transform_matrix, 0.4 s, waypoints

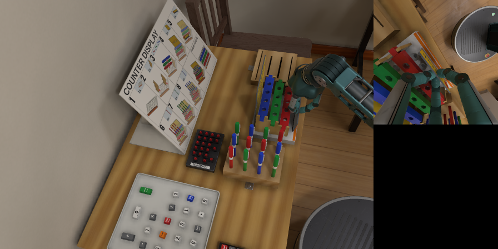R 433 -86 64, 4 5 -100, -74 68 1, 1, tips 0 -8 151, 9 5 153, -6 4 152. Base. Camera 261 578 936, 40 -41 -82, -81 -58 -11
matrix: -0.676 -0.736 0.042 0.433 -0.734 0.677 0.053 -0.086 -0.068 0.005 -0.998 0.064; gripper: 0.001; thumb: 0.000 -0.008 0.151; index: 0.009 0.005 0.153; middle: -0.006 0.004 0.152
base: 0.000 0.000 0.000

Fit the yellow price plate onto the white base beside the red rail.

matrix: -0.676 -0.736 0.039 0.433 -0.734 0.677 0.054 -0.086 -0.066 0.008 -0.998 0.074; gripper: 0.000; thumb: 0.000 -0.001 0.147; index: -0.006 -0.004 0.144; middle: 0.005 -0.003 0.144
